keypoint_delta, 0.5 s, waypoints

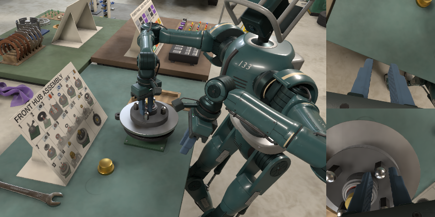R -26 669 943, 1 100 0, -75 1 -66, 26. L 96 572 638, -33 94 1, 5 1 100, 25. Base. Camera 845, 3 57 82, 100 -6 0

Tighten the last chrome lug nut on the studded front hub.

R501506498449500515548499488 L500500500 B500500500
